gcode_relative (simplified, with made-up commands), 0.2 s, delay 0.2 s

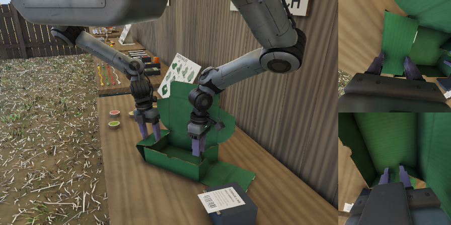R 340 -120 76, -1 -1 -100, 100 -7 -1, 28. L 336 88 89, 4 -17 -98, -7 -98 17, 56. Base. Camera -460 -436 611, 80 44 -40, 48 -88 -2

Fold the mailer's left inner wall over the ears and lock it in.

T1 G91 G1 X-0.4 Y-4.3 Z16.0 A0.0 B0.0 C0.0 S67.6
T2 G91 G1 X0.0 Y0.0 Z0.0 A0.0 B0.0 C0.0 S56.2
